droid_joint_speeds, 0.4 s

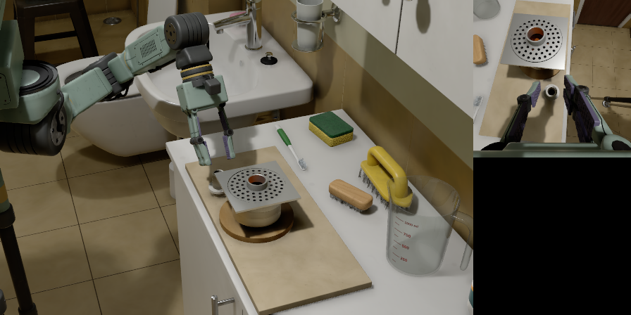R joints -70 74 57 133 71 92 11, 573 -54 111, 13 -53 -84, -97 -24 0, 42. Torso joints 617. Camera 400 -1213 898, 15 81 -56, 98 -19 -1

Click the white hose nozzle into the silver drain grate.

[-0.06, -0.11, 0.13, 0.05, 0.12, -0.02, 0.06, 0.65, 0.000]
